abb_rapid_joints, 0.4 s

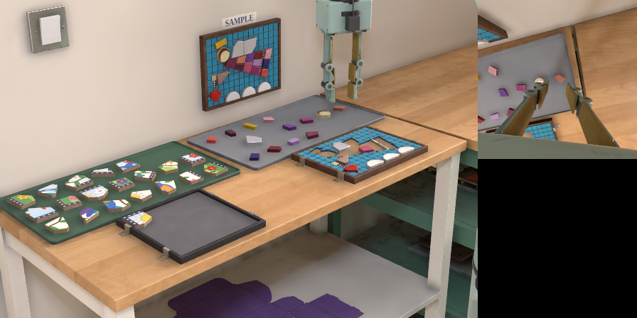R joints 18 34 102 0 45 2, 747 -225 64, -2 1 -100, -34 -94 -1, 49. Torso joints 28. Camera -598 1236 723, 71 -58 -39, -64 -76 -2
MoveAbsJ [17.5,33.9,102.3,0.5,45.0,2.1], vmax, fine, tool0;
g_MoveTo 49.4;
Set_torso [28.2];

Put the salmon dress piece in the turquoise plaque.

MoveAbsJ [17.8,35.3,101.5,0.0,43.1,2.2], vmax, fine, tool0;
